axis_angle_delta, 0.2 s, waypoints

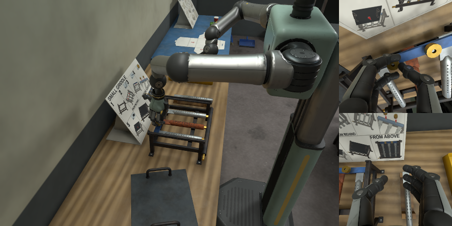R 514 -252 194, 63 2 -77, 4 -100 1, 34, tips 0 -27 145, 23 25 147, 0 25 147, -23 25 147. L 564 41 111, 0 0 -100, -43 -90 0, 22, tips 0 14 142, 23 2 139, 0 -25 147, -23 4 138. Base. Camera 285 985 933, 18 -76 -62, -97 -23 -1

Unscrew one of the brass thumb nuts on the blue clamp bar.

right position: 0.1 0.1 0.0; rotation: -0.96 -0.27 0.00 0.1; gripper: 3.4; thumb: 0.0 0.0 0.0; index: 0.0 0.0 0.0; middle: 0.0 0.0 0.0; ring: 0.0 0.0 0.0
left position: 0.4 0.5 0.1; rotation: 0.00 0.00 1.00 28.0; gripper: 0.7; thumb: 0.0 -2.5 -1.3; index: 0.0 -0.2 0.1; middle: 0.0 3.1 -1.1; ring: 0.0 -0.4 0.3
base: 0.0 0.0 0.0
